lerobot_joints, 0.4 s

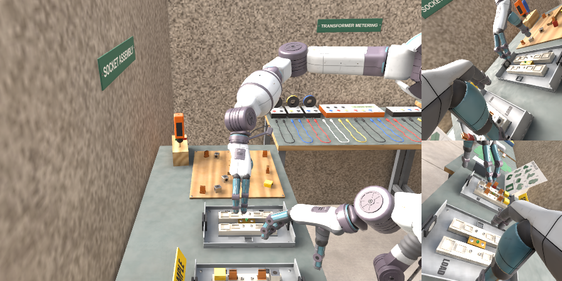R joints 107 26 -106 91 106 -40 -29, 688 95 957, -1 -1 -100, 9 100 -1, 119, tips 21 -12 152, 34 129 154, 9 129 154. L joints 62 89 -70 131 25 -26 50, 557 345 970, 31 -4 -95, -84 45 -30, 119, tips 22 14 152, 30 -130 154, 6 -130 154. Torso joints 514. Base. Camera 698 1068 1592, 8 -91 -41, -100 -9 -1
{"right_j1.pos": 106.9, "right_j2.pos": 26.0, "right_j3.pos": -105.8, "right_j4.pos": 91.0, "right_j5.pos": 106.3, "right_j6.pos": -40.4, "right_j7.pos": -29.2, "right_grip.pos": 100, "right_thumb_x.pos": 21.0, "right_thumb_y.pos": -11.8, "right_thumb_z.pos": 151.8, "right_index_x.pos": 33.6, "right_index_y.pos": 128.5, "right_index_z.pos": 153.6, "right_middle_x.pos": 9.2, "right_middle_y.pos": 129.5, "right_middle_z.pos": 154.3, "left_j1.pos": 62.0, "left_j2.pos": 89.4, "left_j3.pos": -70.1, "left_j4.pos": 130.9, "left_j5.pos": 25.3, "left_j6.pos": -25.9, "left_j7.pos": 49.5, "left_grip.pos": 100, "left_thumb_x.pos": 21.5, "left_thumb_y.pos": 13.6, "left_thumb_z.pos": 151.9, "left_index_x.pos": 29.9, "left_index_y.pos": -129.6, "left_index_z.pos": 153.6, "left_middle_x.pos": 5.8, "left_middle_y.pos": -130.2, "left_middle_z.pos": 154.5, "t1.pos": 513.9, "forward.pos": 0.0, "left.pos": 0.0, "turn_left.pos": 0.0}

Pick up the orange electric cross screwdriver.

{"right_j1.pos": 116.1, "right_j2.pos": 29.7, "right_j3.pos": -107.6, "right_j4.pos": 96.1, "right_j5.pos": 102.7, "right_j6.pos": -39.9, "right_j7.pos": -12.4, "right_grip.pos": 71, "right_thumb_x.pos": 21.0, "right_thumb_y.pos": 8.2, "right_thumb_z.pos": 152.7, "right_index_x.pos": 33.5, "right_index_y.pos": 110.0, "right_index_z.pos": 154.5, "right_middle_x.pos": 9.1, "right_middle_y.pos": 110.8, "right_middle_z.pos": 154.3, "left_j1.pos": 62.0, "left_j2.pos": 89.2, "left_j3.pos": -70.1, "left_j4.pos": 130.8, "left_j5.pos": 25.3, "left_j6.pos": -26.0, "left_j7.pos": 49.4, "left_grip.pos": 100, "left_thumb_x.pos": 21.5, "left_thumb_y.pos": 13.6, "left_thumb_z.pos": 151.9, "left_index_x.pos": 29.9, "left_index_y.pos": -129.6, "left_index_z.pos": 153.6, "left_middle_x.pos": 5.8, "left_middle_y.pos": -130.1, "left_middle_z.pos": 154.5, "t1.pos": 514.8, "forward.pos": 0.2, "left.pos": -0.1, "turn_left.pos": 0.0}
